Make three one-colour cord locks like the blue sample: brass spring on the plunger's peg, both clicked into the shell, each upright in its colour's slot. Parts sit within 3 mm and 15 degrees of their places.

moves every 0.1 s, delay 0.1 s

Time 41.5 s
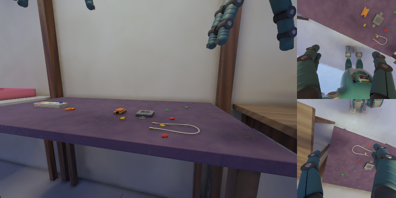C509 R549482303499600500401499487126t500425646i512574647m488574647e617433276 L447453323500600501599500514126t500575645i512426647m488426647e402417267 E492509

hold
R500497500 L500497500e499502502
R500491499e501500504 L500490499e497502506
R500483499501500500500e501496505 L500482498501500500500e497498507
R500477500e500490504 L501475499e499493507
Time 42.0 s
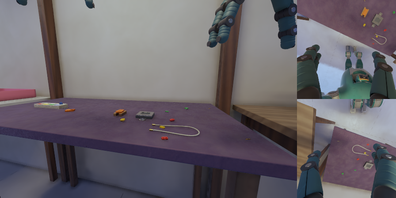C509 R549480303499600500401499487126t500425646i512574647m488574647e617434277 L447451322500600501599499514126t500575645i512426647m488426647e402418268 E492509

R500471499501500500500e499485503 L501471499501500500500e503489506
R500473499e499483500 L500473499e503485503
R500476499e499482499 L500476499e503484501
R500478500500500500500e499480498 L500478499e503482499
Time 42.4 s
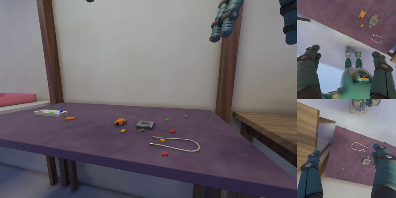C509 R545483303499600502401500487126t500425646i512574647m488574647e614443278 L444454321500600502599499515126t500575645i512426647m488426647e399428269 E492509

R500478500e499478496 L501477499501500500500e504480497
R500479499e499480495 L500478499e505481497
R500481499e499483496 L500481499e505484497
R500482500e498483496 L500483500e507483497
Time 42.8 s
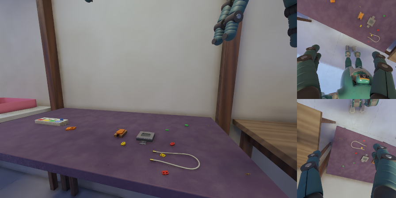C509 R551482301499600502401500487126t500425646i512574647m488574647e619443276 L449453319500600503599499515126t500575645i512426647m488426647e406429266 E492509

R499484501e498484496 L500485502499500500500e510484496
R499490502499500500500e497489496 L500492504e510489497
R500499503498500500500e497496498 L500501505498500500500e508497499
R500504502e499502501 L499506504e504502501
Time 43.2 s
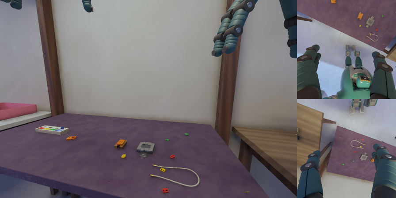C509 R550485299499600501401499486126t500425646i512574647m488574647e617446272 L449456317500600502599500515126t500575645i512426647m488426647e410432262 E491509

R500505501
hold
hold
hold
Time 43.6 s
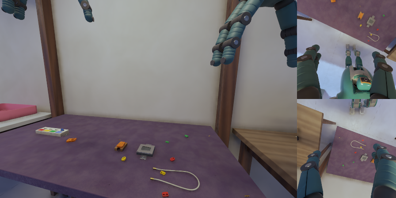C510 R547489300499600500401499486126t500425646i512574647m488574647e614449273 L445461318500600500599500515126t500575645i512426647m488426647e408435263 E492509

hold
hold
hold
hold
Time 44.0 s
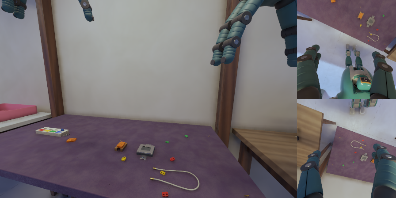C510 R547489300499600500401499486126t500425646i512574647m488574647e614449273 L445461318500600501599500515126t500575645i512426647m488426647e407435263 E492509

hold
hold
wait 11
R500498500t500501500i500499500m500499500 L500498500t500498500i500502500m500502500
R500497500t500510500i500490500m500490500 L500497500t500490500i500510500m500510500
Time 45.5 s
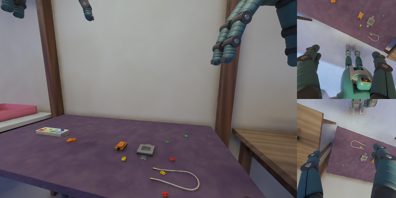C510 R547489300499600500401499486126t500425646i512574647m488574647e614449273 L445460318500600501599500515126t500575645i512426647m488426647e407435263 E492509

Rt500512500i500488500m500488500 Lt500488500i500512500m500512500e501495498
Rt500511500i500489500m500489500 Lt500489500i500511500m500511500
Rt500508499i500490499m500490499 Lt500492500i500511500m500511500
Rt500507500i500489500m500489500 Lt500494500i500511500m500511500
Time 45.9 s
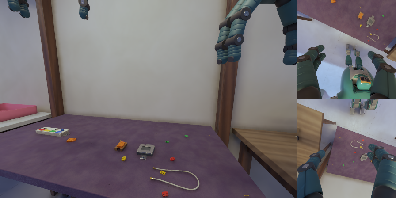C510 R547488300499600500401500486107t500437646i512561647m488561647e614449273 L445460318500600501599500515107t500562646i512439647m488439647e408434262 E492509

Rt500506500i500489500m500489500 Lt500494500i500511500m500511500
Rt500506500i500488500m500488500 Lt500494500i500511500m500511500 B504502496
Rt500507500i500489497m500489497 Lt500493499i500511496m500511496 B514505486
Rt500508499i500489492m500489492 Lt500493499i500511492m500511492 B527510474
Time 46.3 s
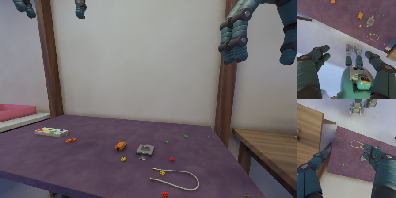C509 R547488300499600500401499487086t500445646i512548647m488548647e613449273 L445459319500600501599500515086t500555646i512452647m488452647e408434263 E491509

Rt500508500i500488486m500488486 Lt500492500i500512487m500512487 B539514462
Rt500509497i500488486m500488486 Lt500491497i500512487m500512487 B549518453
Rt500509494i500489491m500489491 Lt500491494i500511491m500511491 B555520447
Rt500509490i500489496m500489496 Lt500491491i500511496m500511496 B559520443
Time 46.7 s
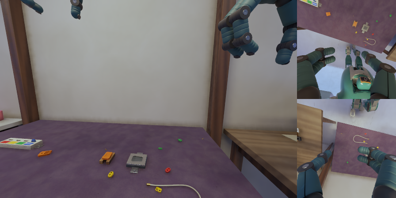C509 R547490302499600500401499489060t500455644i512532633m488532633e614451273 L446461323500600501599500513060t500545644i512468633m488468633e408435263 E492509

Rt500511487i500490499m500490499 Lt500489488i500509499m500510499 B559520443
Rt500511490i500495500m500495500 Lt500489489i500506499m500506499 B555519446
Rt500509494i500495500m500495500 Lt500491493i500506500m500506500 B550517451
Rt500507497 Lt500493497 B541515459
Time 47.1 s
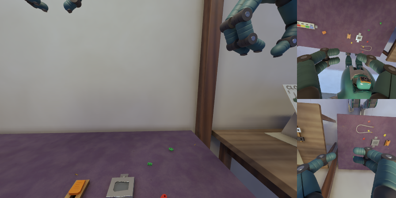C509 R552489303500600500401500487037t500469631i512522631m488522631e619450275 L450461322500600500599500515037t500532631i512477631m488478631e413435261 E492509

Rt500505499i500497500m500497500 Lt500494499i500503500m500503500 B530511470
Rt500505500 Lt500495500 B518507482
hold
Rt500506499i500497499m500497499 Lt500495499i500503499m500503499
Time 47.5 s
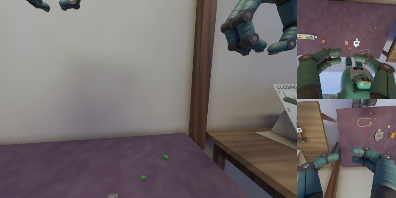C509 R551489303500600500401500486027t500475629i512519631m488519631e618449276 L449460321500600500599500516027t500525629i512481631m488481631e413434264 E492509

Rt500504500i500499500m500499500 Lt500496500i500501500m500500499
Rt500503499i500497499m500497499 Lt500497499i500503499m500502499
Rt500501500i500501500m500501500 Lt500499500i500499500m500499500
Lt500499500
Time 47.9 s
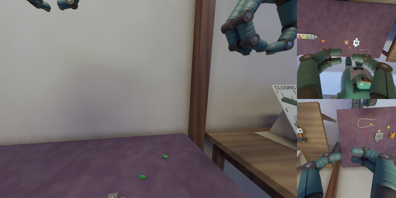C509 R544489305499600500401499486021t500479629i512517630m488517630e611449278 L442460324500600501599500515021t500521629i512483630m488482630e405434268 E491509

hold
hold
hold
hold
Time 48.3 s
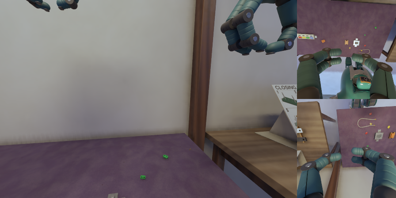C509 R544488305499600500401499486022t500480629i512519630m488519630e611449278 L442460323500600501599500515022t500520629i512481630m488482630e405434267 E491509

E501504
E508524
E517555
E526582
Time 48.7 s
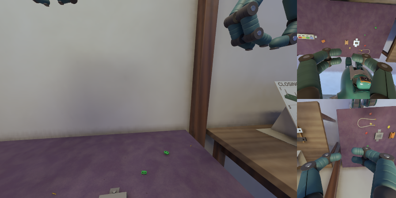C510 R552488303499600500401499486022t500480629i512519630m488519630e618449275 L450460321500600501599500515022t500520629i512481630m488482630e412434265 E492512

E529594
E526582
E517553
hold
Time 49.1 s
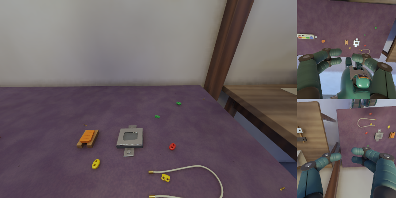C531 R556480296499600500400499498022t500480629i512519630m488519630e619441261 L457452326500600501600500504022t500520629i512481630m488482630e414426274 E499533

hold
hold
hold
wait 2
R498503502 L496511496500501500500e489499495
